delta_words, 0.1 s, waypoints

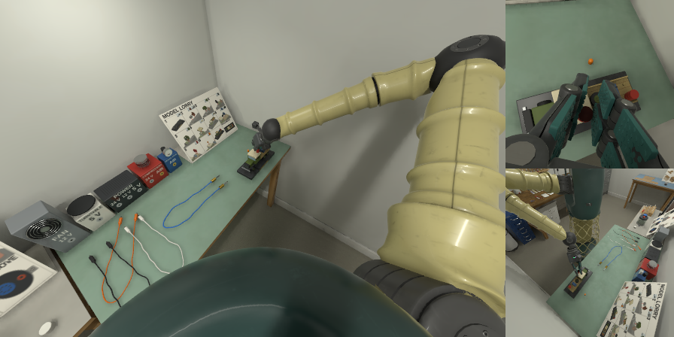R 23 572 666, -23 80 56, 92 0 39, 16. Base. Camera 1488, 0 75 66, 100 0 0

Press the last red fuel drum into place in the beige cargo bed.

R right 13 away 48 cw 1 close 6 B500500500
